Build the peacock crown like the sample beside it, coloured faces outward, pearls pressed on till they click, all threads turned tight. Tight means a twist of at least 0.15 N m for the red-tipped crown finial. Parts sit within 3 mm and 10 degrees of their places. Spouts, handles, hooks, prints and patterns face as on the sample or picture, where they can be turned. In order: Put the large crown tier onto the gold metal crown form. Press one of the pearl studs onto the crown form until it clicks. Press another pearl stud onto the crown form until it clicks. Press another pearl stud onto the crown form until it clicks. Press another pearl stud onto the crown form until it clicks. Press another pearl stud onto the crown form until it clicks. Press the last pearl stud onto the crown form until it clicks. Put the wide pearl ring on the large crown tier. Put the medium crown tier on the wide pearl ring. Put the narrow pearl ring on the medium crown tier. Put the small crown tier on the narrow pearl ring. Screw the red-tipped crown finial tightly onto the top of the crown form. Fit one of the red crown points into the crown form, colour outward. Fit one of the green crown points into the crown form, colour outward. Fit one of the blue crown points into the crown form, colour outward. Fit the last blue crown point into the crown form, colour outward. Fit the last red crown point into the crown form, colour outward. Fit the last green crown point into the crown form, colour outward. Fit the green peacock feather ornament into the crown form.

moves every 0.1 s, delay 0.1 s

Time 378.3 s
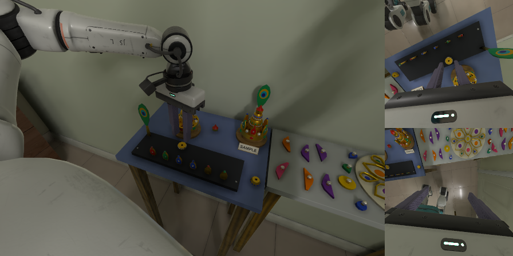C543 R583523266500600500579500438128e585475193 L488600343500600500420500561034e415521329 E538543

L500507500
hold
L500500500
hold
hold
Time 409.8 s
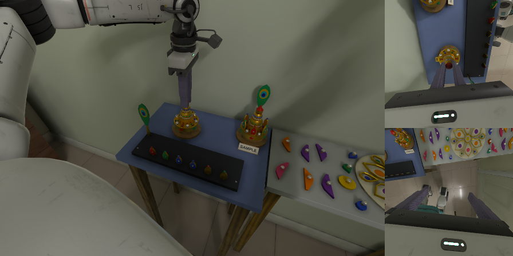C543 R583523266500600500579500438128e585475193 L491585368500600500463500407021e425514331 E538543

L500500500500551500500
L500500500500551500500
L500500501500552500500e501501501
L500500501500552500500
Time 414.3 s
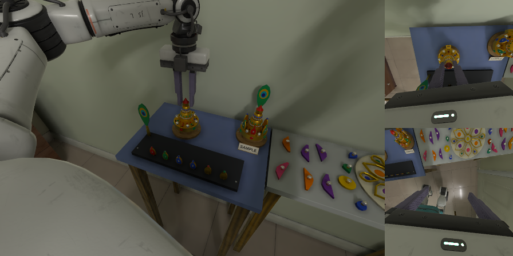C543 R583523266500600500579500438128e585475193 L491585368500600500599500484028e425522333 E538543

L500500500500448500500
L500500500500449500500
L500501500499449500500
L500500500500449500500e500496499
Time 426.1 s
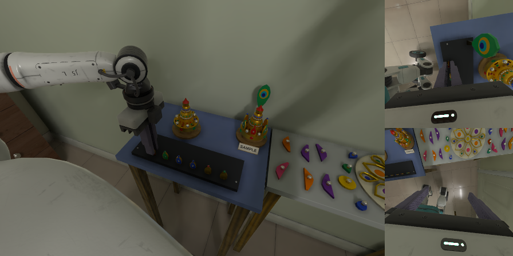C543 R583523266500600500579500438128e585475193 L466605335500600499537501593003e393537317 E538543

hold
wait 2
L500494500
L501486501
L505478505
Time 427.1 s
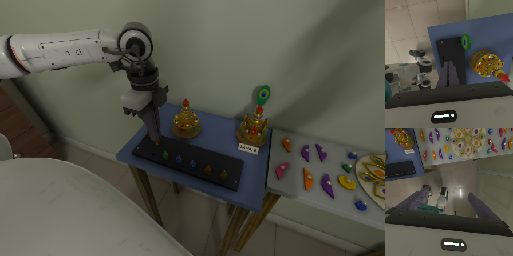C543 R583523266500600500579500438128e585475193 L469596339500600499537501593002e398531321 E538543

L530494534501500500500
L527495531
L523498525e525490510
L514503515
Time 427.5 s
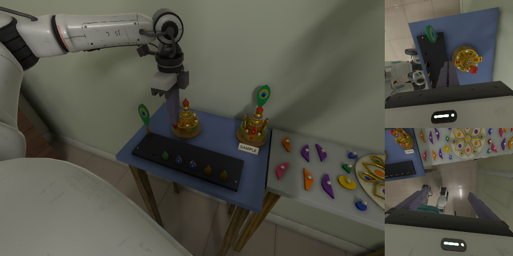C543 R583523266500600500579500438128e585475193 L484592355499600499537502593002e414525330 E538543

L505507506
L500506502
hold
hold
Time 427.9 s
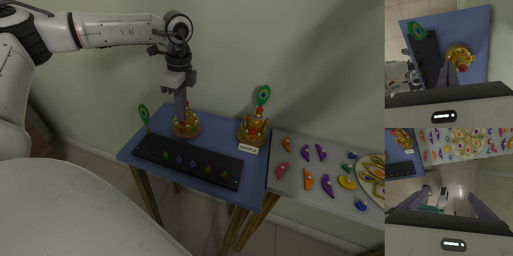C543 R583523266500600500579500438128e585475193 L488594359500600499537501593002e418524331 E538543

hold
L500500500
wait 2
L500502500
L500504500
L500504500
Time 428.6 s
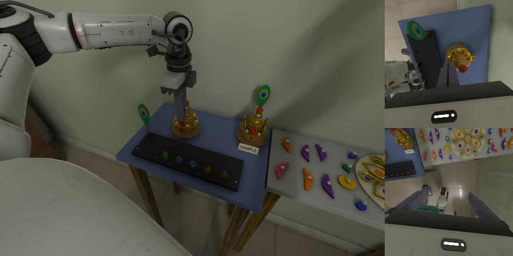C543 R583523266500600500579500438128e585475193 L487595359500600499537501593002e418524331 E538543

L500502500
L500501500
hold
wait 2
L500502500
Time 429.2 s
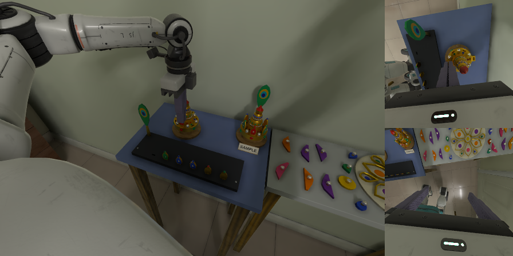C543 R583523266500600500579500438128e585475193 L487596359500600499537501593002e418525331 E538543

L500504500
L500505500
L500504500
hold
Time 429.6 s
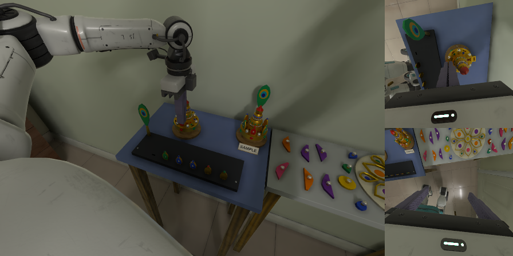C543 R583523266500600500579500438128e585475193 L487597359500600500537501593002e418525332 E538543

hold
hold
L500500500500501500510
L500500500500501500507
hold
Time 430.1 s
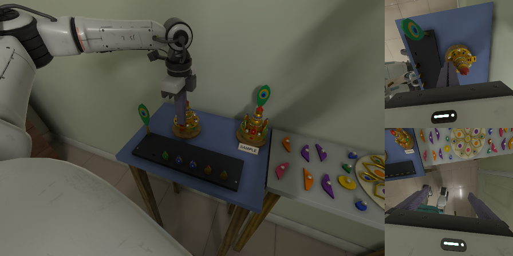C543 R583523266500600500579500438128e585475193 L487597359500600500538501593002e418525332 E538543

hold
hold
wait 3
L500493500
L500484500
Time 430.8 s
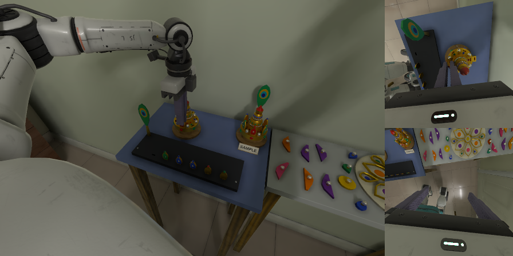C543 R583523266500600500579500438128e585475193 L487597359500600500538501593008e418525332 E538543

L499472498
L497466492500500500508
L491481477
L485503463
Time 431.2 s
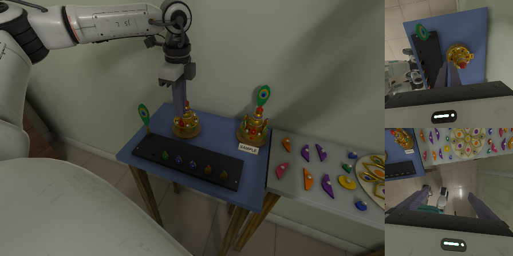C543 R583523266500600500579500438128e585475193 L487588358500600500538500593008e417523331 E538543

L483515457e473508488
L483518456
L485518460
L487518468
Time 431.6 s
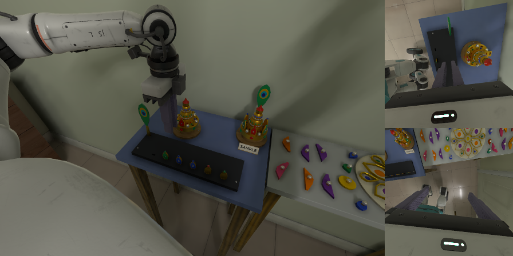C543 R583523266500600500579500438128e585475193 L480590340500600501538499593016e406526326 E538543

L492516481
L497512492
L500507497
L500503499
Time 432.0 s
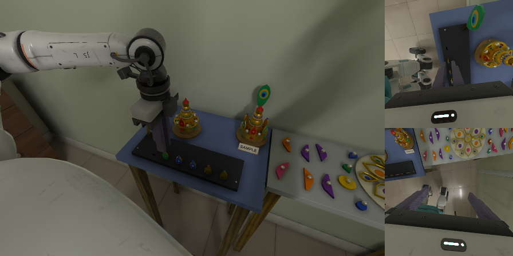C543 R583523266500600500579500438128e585475193 L476597331500600500538500593016e402530323 E538543

hold
hold
hold
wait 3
L500505501
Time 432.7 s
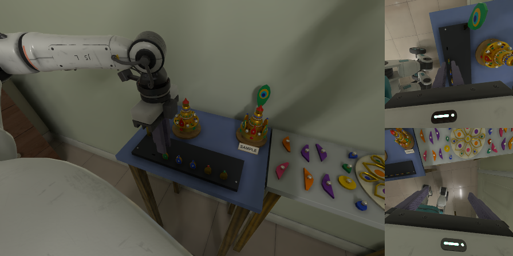C543 R583523266500600500579500438128e585475193 L476598330500600500538500593016e402530323 E538543

L500510501
L500515500501499500500
L500516500
L500512500
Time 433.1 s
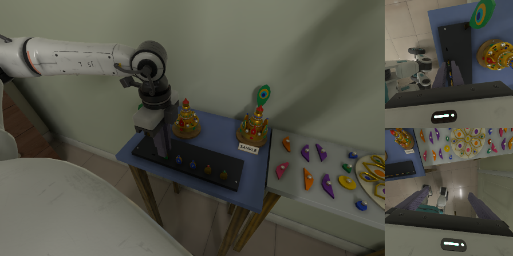C543 R583523266500600500579500438128e585475193 L476603331500600500537500593016e402531324 E538543

L499507500
L500503500
hold
hold
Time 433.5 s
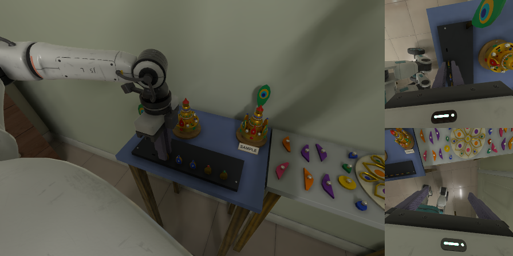C543 R583523266500600500579500438128e585475193 L476605331500600500537500593016e402532324 E538543

L500500500500500500484
hold
hold
hold
hold
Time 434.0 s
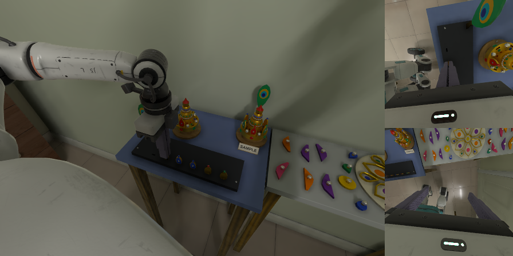C543 R583523266500600500579500438128e585475193 L476605331500600500537500593002e402532324 E538543

hold
L500494500
L500486501
L503477505500495500500
L508473511500488500500
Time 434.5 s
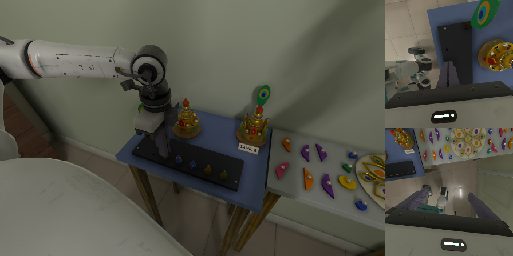C543 R583523266500600500579500438128e585475193 L476602331500600500537500593002e402531324 E538543

L515477522500478500500e518485509
L522483531500469500500e525482512
L525486535500465500500e529484513
L525487536500464500500e528486511
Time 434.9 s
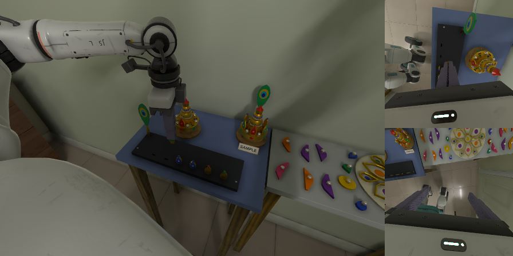C543 R583523266500600500579500438128e585475193 L483592340500600500506500600002e409525327 E538543

L524488536501464499500
L523491534501466500500
L519503527501473500500
L513516518501482500500
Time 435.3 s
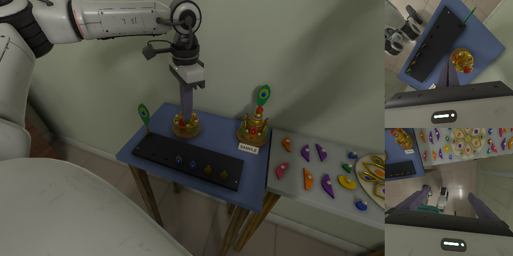C543 R583523266500600500579500438128e585475193 L493587356499600499453501588002e423520332 E538543

L506518509501491499500
L501512503
L500506500
hold
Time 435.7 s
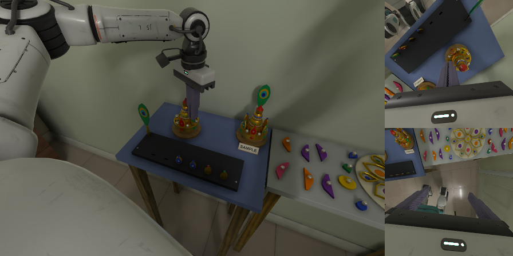C543 R583523266500600500579500438128e584475193 L497593361500600500438500578002e427521334 E538543

L500500500
hold
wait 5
L500502500
L500504500
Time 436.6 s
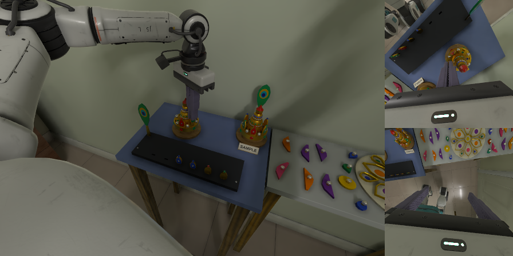C543 R583523266500600500579500438128e585475193 L497594361500600500438500579002e427522334 E538543

L500504500
L500503500
hold
hold
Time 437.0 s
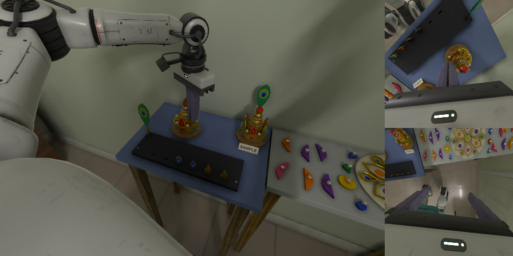C543 R583523266500600500579500438128e585475193 L497595361500600500438500579002e427522334 E538543

L499503500
L499504500
L500505500
L500504500
L500502500
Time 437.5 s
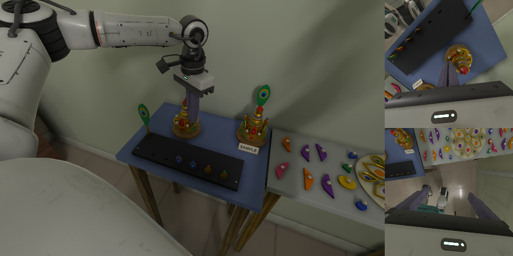C543 R583523266500600500579500438128e585475193 L497597360500600500438500579002e427523334 E538543

hold
hold
L500500500500500500510
L500500500500500500507
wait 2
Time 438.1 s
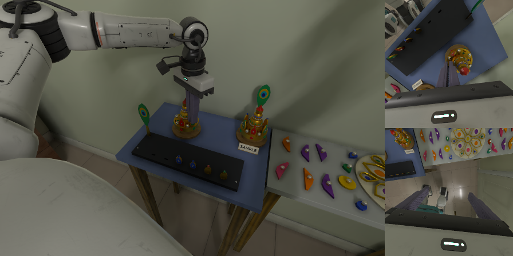C543 R583523266500600500579500438128e585475193 L497597360500600500438500579010e427523334 E538543

hold
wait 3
L500494500
L500486500
L500476497500502500500e499488497
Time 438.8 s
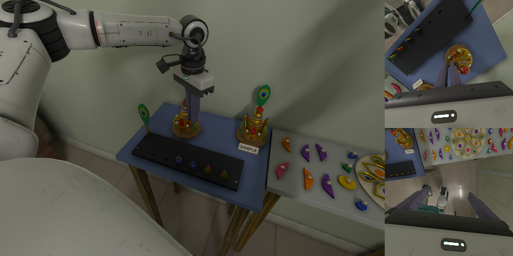C543 R583523266500600500579500438128e585475193 L497596360500600500438500579008e427523334 E538543

L501471492500506500508
L500483477500518501500
L500500462500530501500
L500509455500535500500
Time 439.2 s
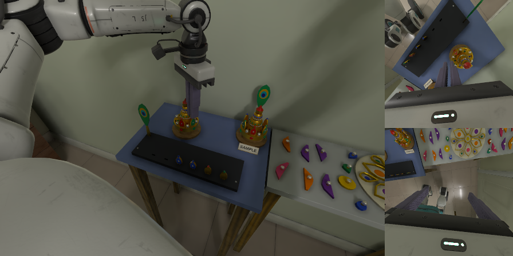C543 R583523266500600500579500438128e585475193 L497587353500600500455500589008e425519333 E538543

L501511454499535500500
L500511455499535500500
L500512457499534500500e499501500
L500512462499530500500e502499500
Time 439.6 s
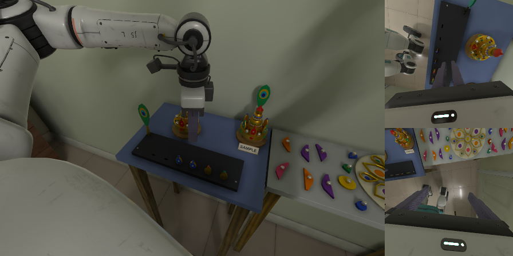C543 R583523266500600500579500438128e585475193 L497591336500600501501499600016e422521332 E538543

L500511470499524500500
L501511482499513500500
L501510493499505500500
hold
